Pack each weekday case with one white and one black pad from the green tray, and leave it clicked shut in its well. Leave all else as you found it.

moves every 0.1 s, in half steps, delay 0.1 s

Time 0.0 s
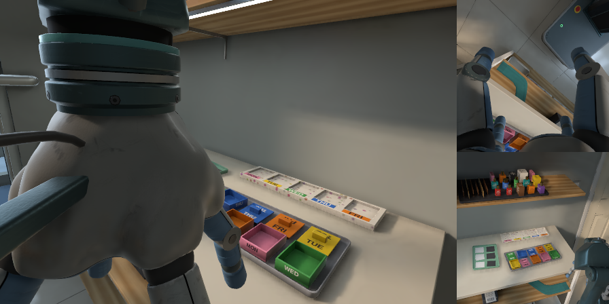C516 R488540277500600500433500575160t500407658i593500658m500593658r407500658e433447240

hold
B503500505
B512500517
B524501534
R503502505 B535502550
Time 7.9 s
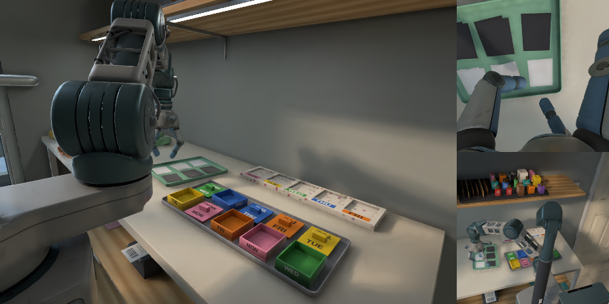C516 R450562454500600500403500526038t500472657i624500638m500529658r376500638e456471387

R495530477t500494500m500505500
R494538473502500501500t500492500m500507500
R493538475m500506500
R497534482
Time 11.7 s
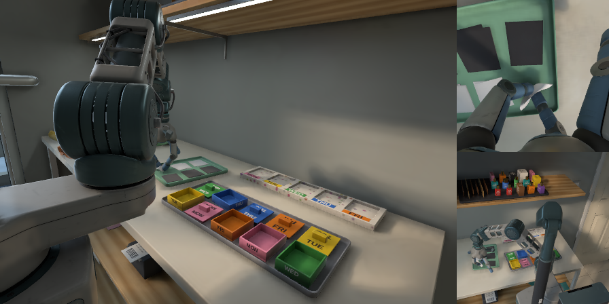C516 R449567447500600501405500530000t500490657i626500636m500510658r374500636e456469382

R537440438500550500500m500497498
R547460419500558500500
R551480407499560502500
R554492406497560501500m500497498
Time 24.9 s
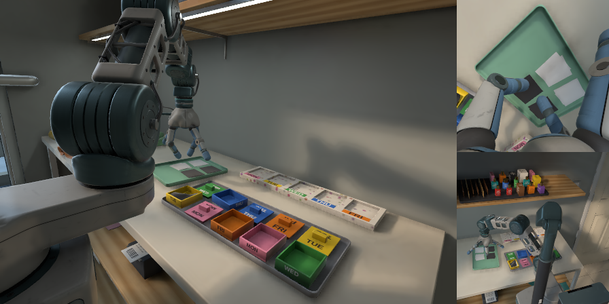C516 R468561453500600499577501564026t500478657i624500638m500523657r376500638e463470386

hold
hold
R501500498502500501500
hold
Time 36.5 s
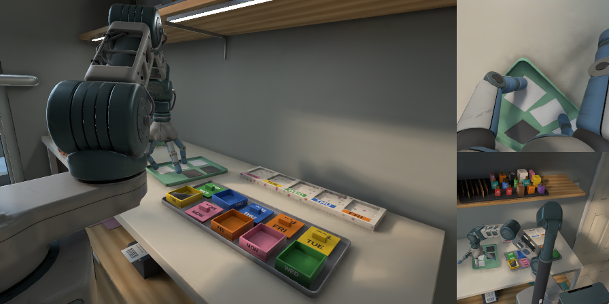C516 R448572453500600500579500561094t500474657i624500638m500587658r376500638e453473390

R501482498500510500500t500499501m500495500
R501458496500522500500m500489500
R501450490500540500500
R502460482500554500500m500490499
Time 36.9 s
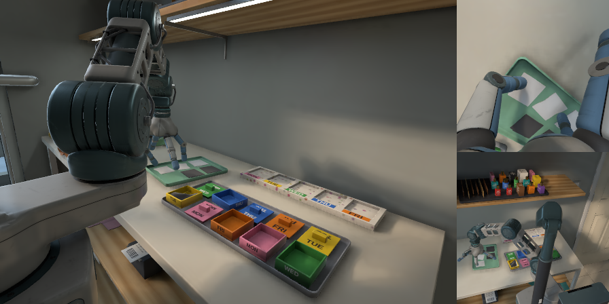C516 R448566452500600500588500548086t500473658i624500638m500578658r376500638e453469388

R504474474500562500500m500490499
R505484466500564500500m500490500
R504490461498564499500m500488500
R505496464498560499500m500488500e507482473
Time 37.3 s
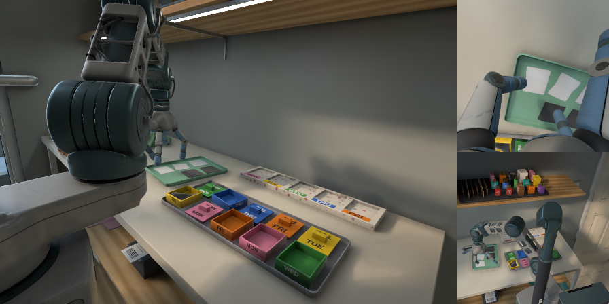C516 R449561446500600500600500503075t500473658i624500638m500566658r376500638e454463382

R504500476500538500500m500489500e507492484
Rm500488500
Rm500488500
Rm500488500
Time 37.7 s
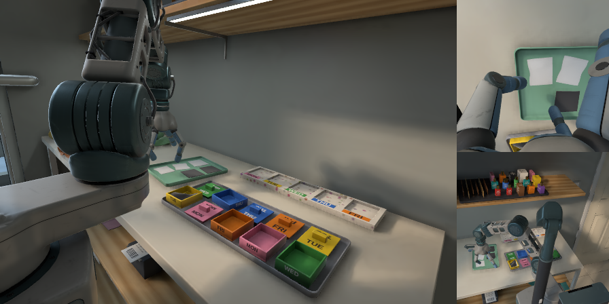C516 R450562443500600500599500486060t500473658i624500638m500552658r376500638e455462379

Rm500488500
Rm500488500
Rm500487500
Rm500487500
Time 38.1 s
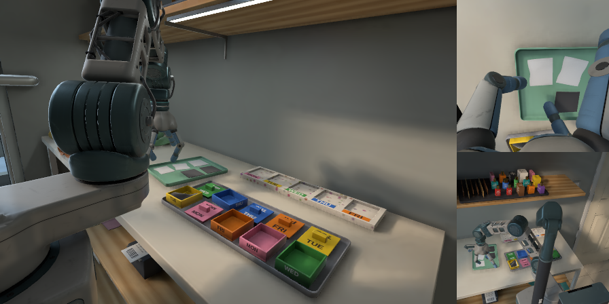C516 R450561443500600500599500486044t500473658i624500638m500536658r376500638e455462379

Rt500503499i499500501m500496499r501500501
Rt500512495i495500504m500484494r505500504
R500506506t500490500i500500501m500505500r500500501
R503522518t500486501
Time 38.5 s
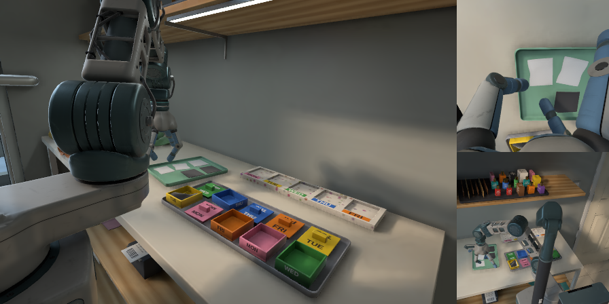C516 R450562443500600500599500487030t500478655i622500640m500526655r378500640e455462380

R502534526
R503540528499502497500
R503538522
R502534513
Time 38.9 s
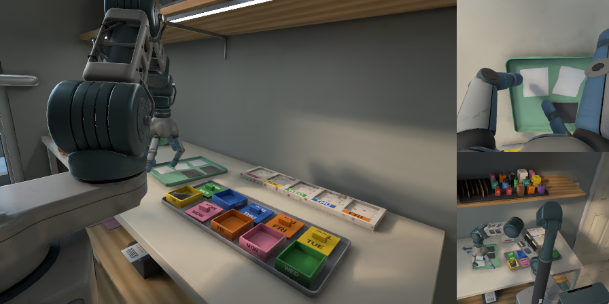C516 R450571449501600499599499486054t500463657i624500638m500536658r376500638e453468387

R501524504502500501500m500501500
hold
hold
Rt500508500i504500495m500492500r496500496
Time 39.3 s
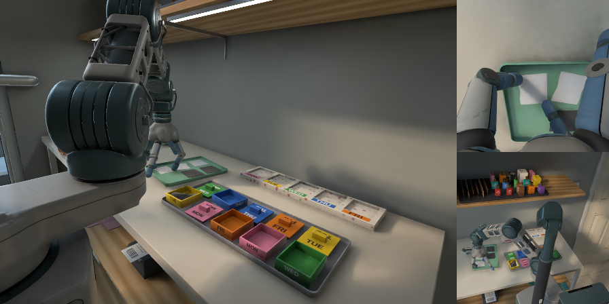C516 R450572449500600500599500486053t500464657i624500638m500536657r376500638e454469388

hold
hold
Rr498500498
hold
